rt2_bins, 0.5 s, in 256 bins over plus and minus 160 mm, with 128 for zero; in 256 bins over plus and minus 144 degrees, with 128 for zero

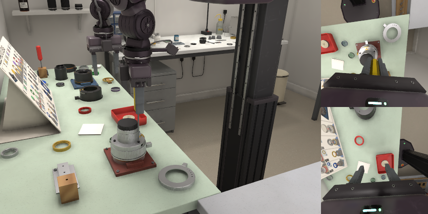R 386 -199 181, 0 0 -100, -100 1 0, 62. L 384 136 175, 0 0 -100, 21 98 0, 20. Base. Camera 611 774 471, -38 -84 -40, -91 41 1

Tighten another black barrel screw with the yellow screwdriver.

0 128 128 128 128 128 128 111 128 128 128 128 128 135 255 128 128 128
